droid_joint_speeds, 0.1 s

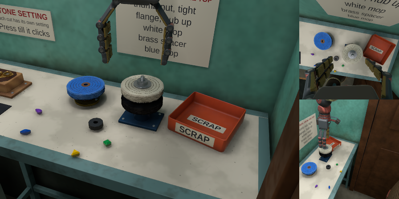R joints -6 30 21 72 1 56 -25, 716 71 172, 0 1 -100, 51 -86 -1, 110. Torso joints 263. Camera 292 -268 424, 68 48 -55, 59 -81 3

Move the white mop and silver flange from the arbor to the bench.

[0.03, 0.18, 0.06, -0.08, -0.02, -0.16, -0.71, 0.13, 0.000]
